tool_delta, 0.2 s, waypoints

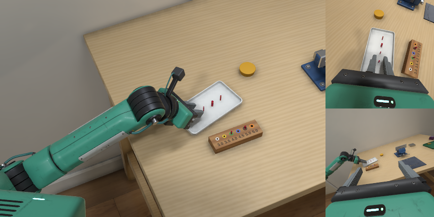R 337 816 429, -25 20 95, 97 7 24, 110. L 38 1027 767, 56 70 44, 62 0 -79, 20. Camera 1062, -4 80 60, 100 5 0

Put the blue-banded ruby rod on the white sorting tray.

R500500500500500500500 L515500480500500500530
